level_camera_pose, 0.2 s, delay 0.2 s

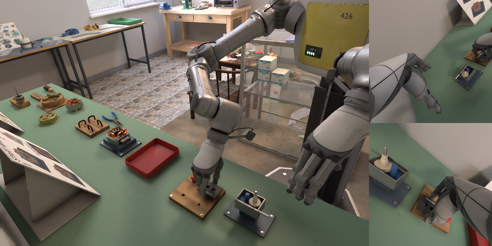R 30 556 502, -2 100 -2, -64 -3 -77, 27, tips 13 19 134, 16 79 135, 7 47 72, -11 44 64. L 231 360 341, 0 100 0, 85 0 53, 104, tips 9 10 133, 25 -112 135, 6 -113 135, -11 -113 131. Camera 587, -5 53 85, 100 8 0
R507639375498600498436497423027t500500500i500500500m500500500r500500500 L558590335500600500585500553104t500500500i500500500m500500500r500500500

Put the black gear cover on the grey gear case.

R507629375498600498436497423012t500511498i501490498m500501496r500502496
